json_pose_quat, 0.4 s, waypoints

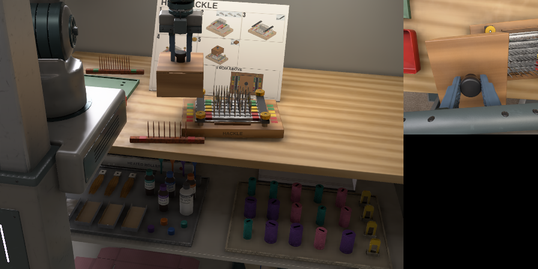R 432 -205 198, -1 0 -100, 16 -99 0, 31. Base. Camera -883 -466 716, 86 13 -49, 16 -99 2
{"arm": {"position": [0.432, -0.205, 0.198], "rotation": [0.002, -0.997, -0.080, 0.005], "gripper": 0.031}, "base": [0.000, 0.000, 0.000]}

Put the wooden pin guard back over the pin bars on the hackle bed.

{"arm": {"position": [0.453, -0.344, 0.183], "rotation": [0.001, -0.997, -0.080, 0.005], "gripper": 0.001}, "base": [0.000, 0.000, -0.001]}
